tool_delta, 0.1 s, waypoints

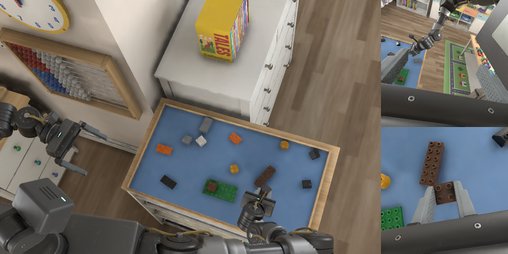R 44 1547 419, 26 75 60, 92 -1 -38, 30. L -445 1088 429, 87 28 -41, -40 -11 -91, 110. Camera 1615, -13 90 41, 99 15 0

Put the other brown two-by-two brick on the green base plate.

R495469496498501503470 L499500499
